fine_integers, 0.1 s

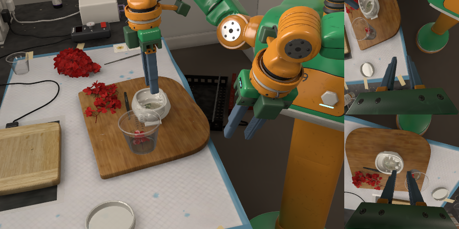R 229 -308 127, -1 0 -100, 61 79 -1, 26. L 296 -72 135, -14 -37 -92, -61 76 -21, 26. Camera 772 130 551, -66 -47 -59, -55 84 -6
22859,-30806,12687,-10083,-29656,41,2650,29591,-7181,13540,8880,-27100,4567,2566

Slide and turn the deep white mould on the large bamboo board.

22736,-30884,10154,-10076,-29663,28,2650,28909,-7958,13304,9732,-26319,4986,2566
